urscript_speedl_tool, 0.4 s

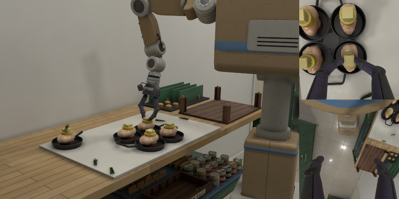R 565 8 1550, 0 100 0, -90 0 43, 126, tips 0 -74 146, 0 74 147. L -9 457 1536, -16 97 -19, -75 0 66, 24, tips 0 20 146, 0 -20 147. Base. Camera 544, 0 24 97, 100 0 0

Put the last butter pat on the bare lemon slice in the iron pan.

speedl(in_tool([0.000, 0.000, 0.000, 0.00, 0.00, 0.00]), a=5) # right
rq_move(0) # right
set_thumb([0.000, 0.000, 0.000]) # right
set_index([0.000, 0.000, 0.000]) # right
speedl(in_tool([0.000, 0.000, -0.007, 0.00, 0.00, -0.01]), a=5) # left
rq_move(200) # left
set_thumb([0.000, 0.016, 0.003]) # left
set_index([0.000, -0.023, 0.005]) # left
set_base([0.000, 0.000, 0.000])
